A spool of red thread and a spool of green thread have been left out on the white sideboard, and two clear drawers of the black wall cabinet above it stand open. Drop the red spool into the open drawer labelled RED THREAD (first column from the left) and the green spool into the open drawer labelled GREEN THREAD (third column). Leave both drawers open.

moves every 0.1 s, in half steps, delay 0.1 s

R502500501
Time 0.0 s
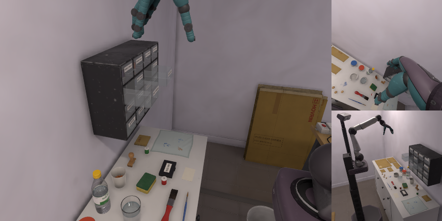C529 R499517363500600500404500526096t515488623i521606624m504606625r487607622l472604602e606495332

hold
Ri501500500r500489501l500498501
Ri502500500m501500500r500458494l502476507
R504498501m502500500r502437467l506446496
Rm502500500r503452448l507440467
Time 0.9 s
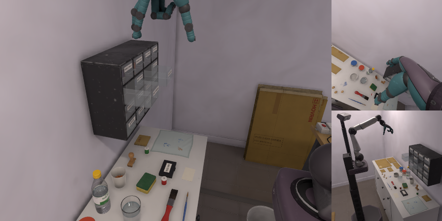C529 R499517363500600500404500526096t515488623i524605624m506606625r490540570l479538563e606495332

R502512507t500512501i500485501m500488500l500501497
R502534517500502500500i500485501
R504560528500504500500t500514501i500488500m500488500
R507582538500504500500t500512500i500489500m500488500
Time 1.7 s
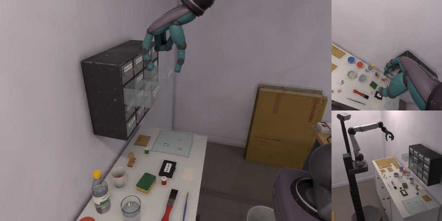C529 R500541373501600500405501531046t515516625i524576625m506578625r490540566l478539560e607495331

R505620554500512503500t500502500m500496500
R505622554502512501500i500497500
R506620552502514501500t500509498i500495499m500495498r500501498l501500498
R505620551500514500500t500503500i500498500m500498500r500501500l501500500
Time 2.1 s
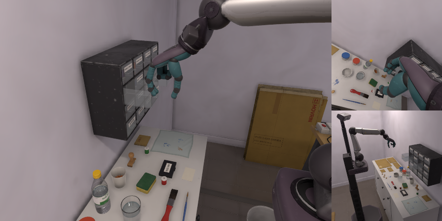C529 R501563383500600500408500538038t515520624i524572625m506573625r490540565l479539559e603495333

R505620551500514500500t500499500i500502500m500501500r500500501
R505622551500514500500
R505622551502516501500
R506622552502516501500
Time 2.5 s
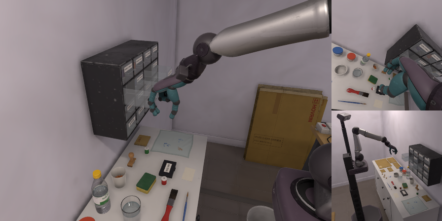C529 R501585392500600500411501546040t515519624i524574625m506574625r490540566l479539560e594495339

R506620552500518500500
R506620552500518500500
R505620551502518501500
R506620549502518501500
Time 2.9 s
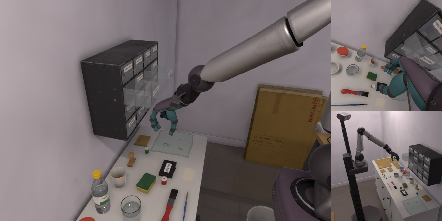C529 R501607401501600500417501556040t515519624i524574625m506574625r490540566l479539560e580498349

R507620550502518501500
R507620550500516500500
R505620551500516500500
R506620549502516501500
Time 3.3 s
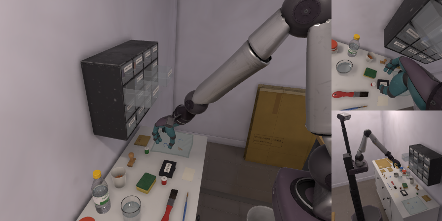C529 R502629410501600499423501564040t515519624i524574625m506574625r490540566l479539560e566507362

R506622549502516501500
R507622548502516501500
R505622546500516500500
R505622544502514501500
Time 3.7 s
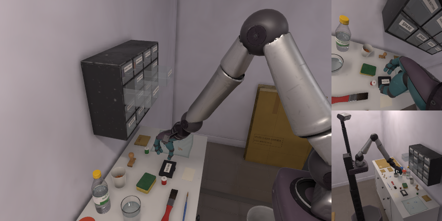C529 R502651419501600499430501572040t515519624i524574625m506574625r490540566l479539560e553521375

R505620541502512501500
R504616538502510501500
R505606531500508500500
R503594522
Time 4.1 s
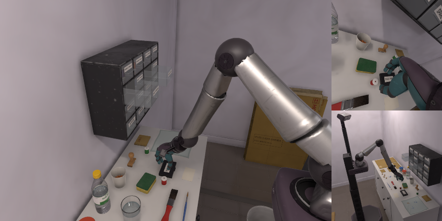C529 R503672426501600500435501576040t515519624i524574625m506574625r490540566l479539560e545538386

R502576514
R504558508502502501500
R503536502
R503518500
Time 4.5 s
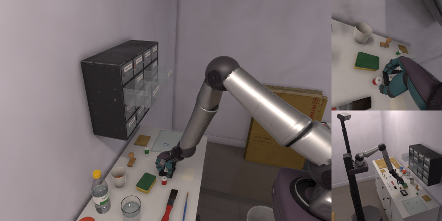C529 R503684428501600499436501577040t515519624i524574625m506574625r490540566l479539560e543547390

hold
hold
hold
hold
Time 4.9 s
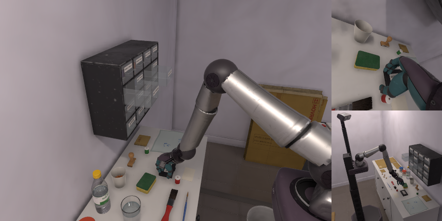C529 R503685428500600500436500577040t515519624i524574625m506574625r490540566l479539560e542549391

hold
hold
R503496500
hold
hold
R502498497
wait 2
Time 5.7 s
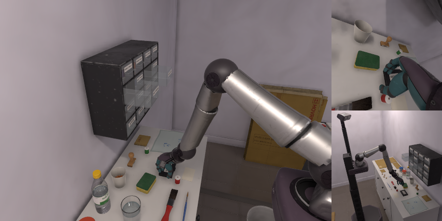C529 R503685428500600500436500577040t515519624i524574625m506574625r490540566l479539560e542549391

R514496501
R535490503
R557490507
R573492509
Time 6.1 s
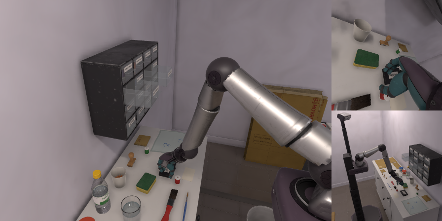C529 R507684429500600500436500577040t515519624i524574625m506574625r490540566l479539560e544548392

R571506508
R558520506
R539536501
R518544499
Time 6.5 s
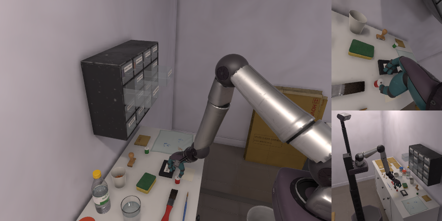C529 R519687430500600500436500577040t515519624i524574625m506574625r490540566l479539560e552549399

R506546499
R503542500
R503528500
R504514498
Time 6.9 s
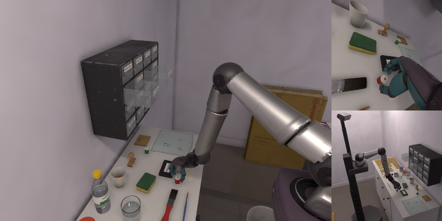C529 R519694430500600500436501577040t515519624i524574625m506574625r490540566l479539560e551556402

hold
R501500498
hold
Rt500501500i500499500
R501500498t500512500i500488500m500489500
R501502498
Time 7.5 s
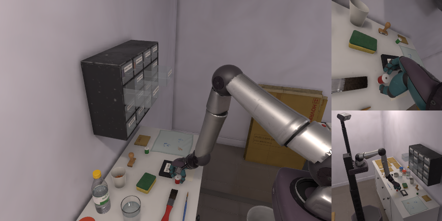C529 R519695430500600500436500577038t515520624i524573625m506574625r490540566l479539560e551557402

Rt500511500i500490500m500489500
Rt501508498i499496499m500497499r500500499l500500499
Rt502519493i498491496m500492496r500500497l500500497
Rt503524490i498488495m500489494
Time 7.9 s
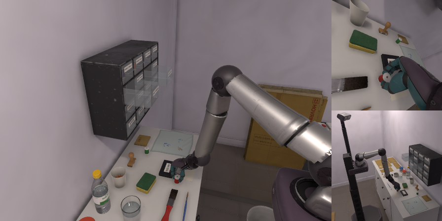C529 R519695430500600500436500577013t515534623i523562625m506562624r490540566l479539559e551557402

Rt502518493m500491496r500500497l501500497
Rt501518493i499488496m499490496r500500497
Rr500500497l500500498
Rt501517494i498489497r500500497l500500498
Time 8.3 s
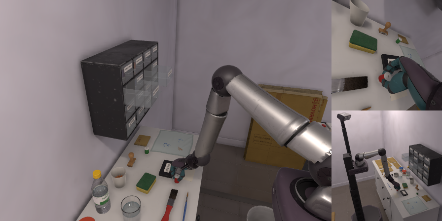C529 R519695430500600500436500577009t516537622i523560624m506561623r490540562l479539556e551557402

R501488498t501515495i498491498m500492497r500500497l500500498
R501472498t501514495i498493498l500501498
R501446498t501512496m500493498r500501498l500501498
R501422498t500510497i499494498m500494498
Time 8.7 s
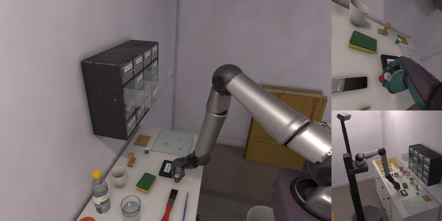C529 R519693430500600500436500577009t515536623i523559625m506561624r491540559l479540553e552553401

R501404498t500509497i499495498m500495498r499501498l500501499
R501396496t500508498r499501499l500501499
R502402494500498500500t500507498i499496499m500496498
R502416494r500502499
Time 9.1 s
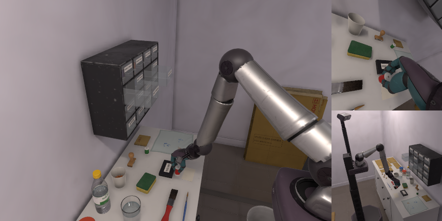C529 R519678430500600500436500577009t515536623i523559624m506560624r490541557l478541552e555541397

R502442497
R501470498t500507498
hold
Rt500506498i500496499
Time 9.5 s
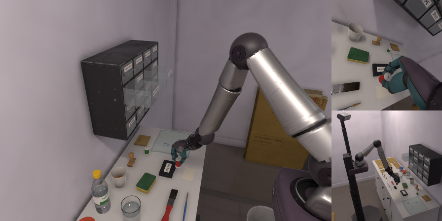C529 R519667430500600500435500576010t515535623i523559625m505561624r490543556l478541551e558531392

hold
hold
R501482498
R502456497
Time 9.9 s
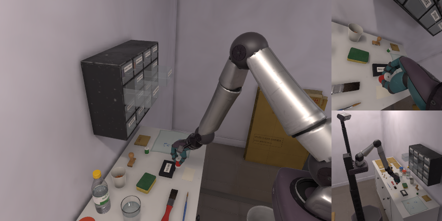C529 R519667430500600500435500576010t515535623i524559625m505560624r490543556l478541551e559531391

R504426495
R505402494
R503386492
R502376491
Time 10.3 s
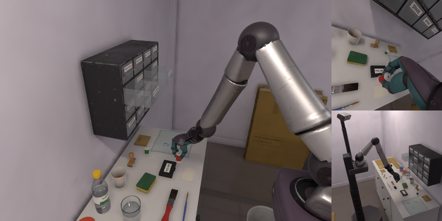C529 R519656429500600500435500576010t515535623i524559625m505560624r490543556l478541551e562523386

R502372491
R502372491
R500372493
R499370494
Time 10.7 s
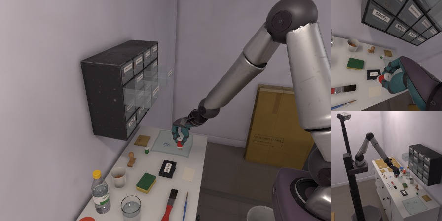C529 R519631428500600500435500576010t515535623i524559625m505560624r490543556l478541551e574506368

R498370496
R495370496500502500500
R491372496
R487372498500504500500
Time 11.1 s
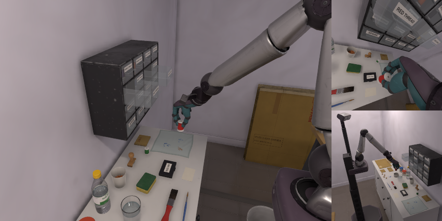C529 R518608427500600500436500577010t515535623i524559625m505560624r490543556l478541551e583499354

R484372498
R480372500498504499500
R473374503498504499500
R465376504
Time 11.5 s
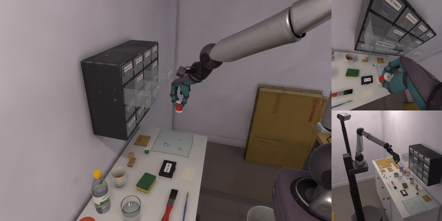C529 R515585427500600500438500578010t515535623i524559625m505560624r490543556l478541551e588497346

R454382505500504500500
R444388508
R433406510500504500500
R423428513
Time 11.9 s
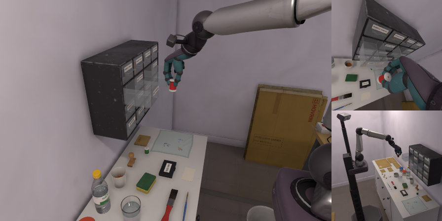C529 R506564428500600500439500580010t515535623i524559625m505560624r490543556l478541551e586497347

R418458514500504500500
R419484515
R432506511
R448518509
